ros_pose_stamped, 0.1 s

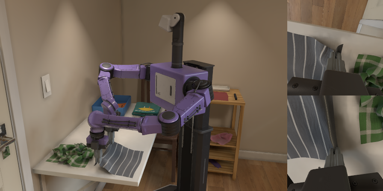R 454 -38 840, 0 0 -100, 75 -66 0, 2. L 583 105 841, 1 0 -100, 75 -66 1, 2. Base. Camera 953 1180 1526, -48 -82 -31, -86 50 0
right_pose: {position: {x: 0.4540, y: -0.0382, z: 0.8404}, orientation: {x: 0.912, y: 0.410, z: 0.002, w: 0.001}}
right_gripper: {position: 0.0022}
left_pose: {position: {x: 0.5829, y: 0.1053, z: 0.8408}, orientation: {x: 0.912, y: 0.410, z: 0.003, w: 0.003}}
left_gripper: {position: 0.0021}
base: {forward: 0.0000, left: 0.0000, turn_left: 0.000}

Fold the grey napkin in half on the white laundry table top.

right_pose: {position: {x: 0.4431, y: -0.0352, z: 0.8719}, orientation: {x: 0.912, y: 0.410, z: 0.000, w: 0.000}}
right_gripper: {position: 0.0031}
left_pose: {position: {x: 0.5724, y: 0.1081, z: 0.8722}, orientation: {x: 0.912, y: 0.410, z: 0.002, w: 0.001}}
left_gripper: {position: 0.0030}
base: {forward: 0.0001, left: 0.0000, turn_left: 0.000}
